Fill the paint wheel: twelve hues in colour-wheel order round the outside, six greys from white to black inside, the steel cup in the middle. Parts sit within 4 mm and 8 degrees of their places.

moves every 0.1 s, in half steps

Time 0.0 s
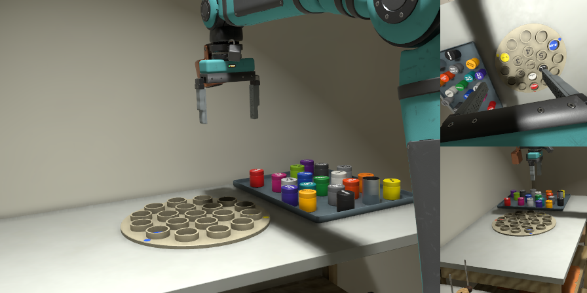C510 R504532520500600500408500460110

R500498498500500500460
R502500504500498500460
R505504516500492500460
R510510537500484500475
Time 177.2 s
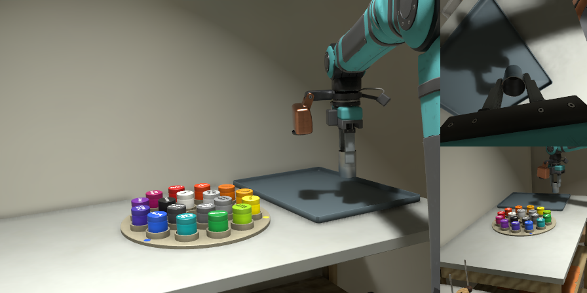C510 R570562540501600500499500400040

R365494476
R367498476
R365498476
R365498474
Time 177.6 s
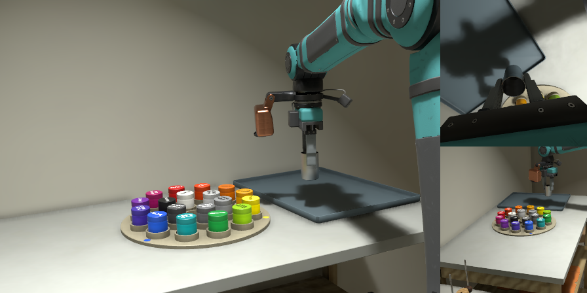C510 R547562537501600500499500400040

R365498476
R367498476
R367498476
R365498476
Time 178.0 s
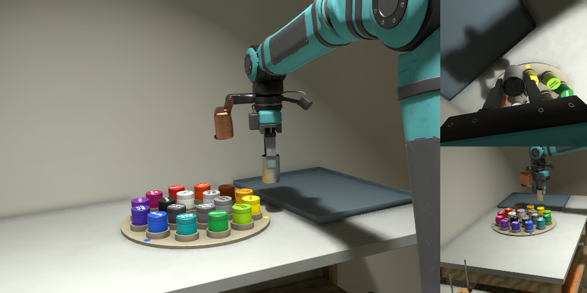C510 R524561533501600500499500400040

R365498476
R365500476
R367502476
R375508479
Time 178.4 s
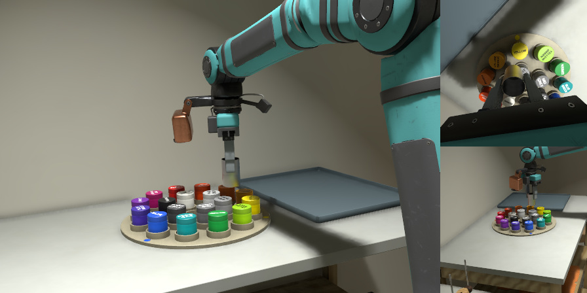C510 R501562529501600500499500400040

R385512479
R413512485
R441508488
R470504494
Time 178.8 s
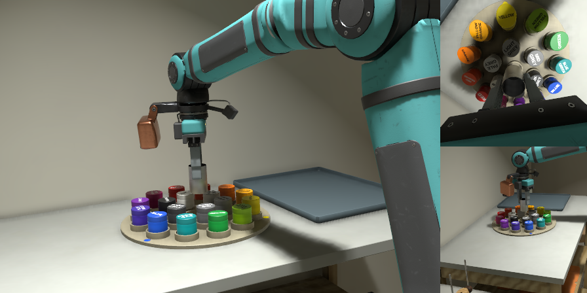C510 R484564526501600500499500400040

R488500497
hold
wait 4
R504498498
hold
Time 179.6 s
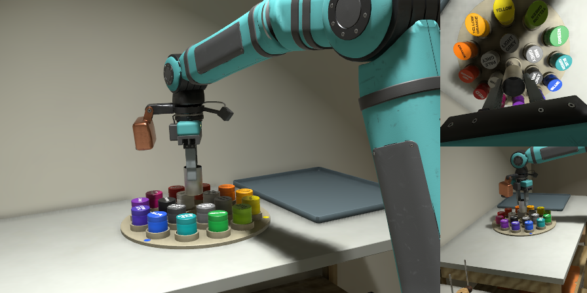C510 R482565526500600500499500400040

hold
hold
R502516498
R500536498
